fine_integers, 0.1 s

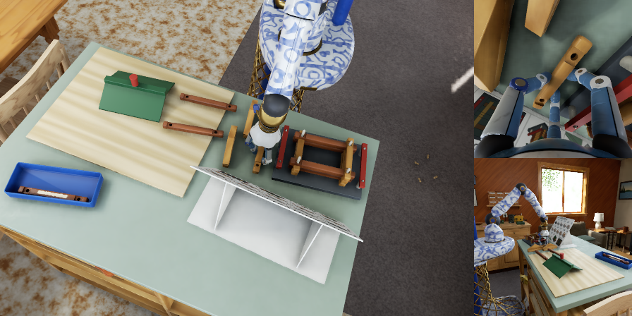R 482 -129 20, -1 -5 -100, 18 98 -5, 31, tips 0 -11 147, 23 19 147, -23 19 146. Base. Camera 1100 -248 1022, -51 4 -86, -4 100 7
48191,-12886,1993,-2833,-31228,808,3071,0,-1105,14745,2266,1884,14676,-2293,1862,14629,0,0,0

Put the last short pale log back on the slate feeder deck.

48179,-12264,4456,-2771,-31278,769,1601,0,1394,13126,1710,201,14288,-1821,183,14250,6,7,0
